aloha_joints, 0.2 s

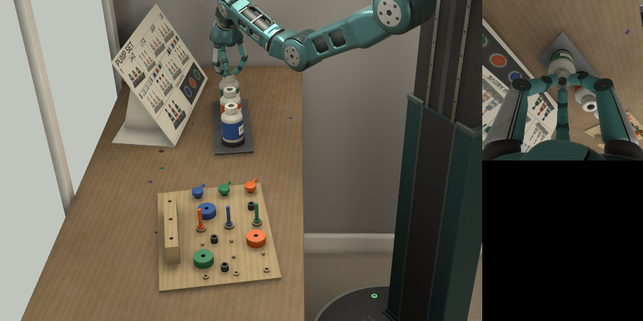R joints 76 50 60 -16 -74 -156, 200 -595 144, 0 0 -100, 18 98 0, 21, tips 0 -18 152, 17 10 152, -16 9 152. Torso joints 733. Base. Camera 1084 1072 1094, -40 -73 -56, -86 51 -5
[1.323, 0.874, 1.055, -0.280, -1.289, -2.726, 0.14, 0.000, -0.018, 0.152, 0.017, 0.010, 0.152, -0.016, 0.009, 0.152, 0.733, 0.000, 0.000, 0.000]

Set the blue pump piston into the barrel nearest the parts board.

[1.316, 0.868, 1.115, -0.276, -1.340, -2.742, 0.10, 0.000, -0.015, 0.151, 0.015, 0.009, 0.152, -0.012, 0.007, 0.151, 0.733, 0.000, 0.000, 0.000]
